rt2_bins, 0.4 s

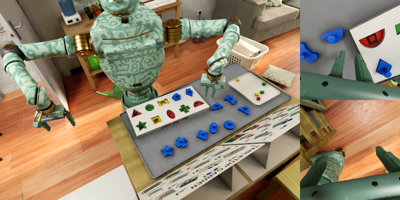R 439 -399 122, 0 0 -100, 1 -100 0, 110. L 385 375 84, -1 -1 -100, -45 -90 1, 22. Base. Camera 1004 6 789, -68 5 -73, 17 98 -9

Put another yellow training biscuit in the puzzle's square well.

0 128 128 128 128 128 128 0 130 203 122 129 128 154 203 128 128 128
